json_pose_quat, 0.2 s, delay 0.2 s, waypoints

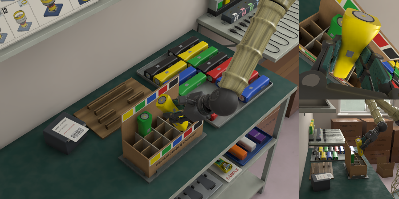R 809 -83 1021, 70 -30 -64, -13 -94 31, 39. Base. Camera 600 983 2108, 19 -70 -69, -97 -26 -1
{"arm": {"position": [0.809, -0.083, 1.021], "rotation": [0.168, 0.906, 0.002, 0.388], "gripper": 0.039}, "base": [0.000, 0.000, 0.000]}

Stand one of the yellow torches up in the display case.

{"arm": {"position": [0.871, 0.011, 1.023], "rotation": [0.179, 0.823, -0.138, 0.521], "gripper": 0.033}}
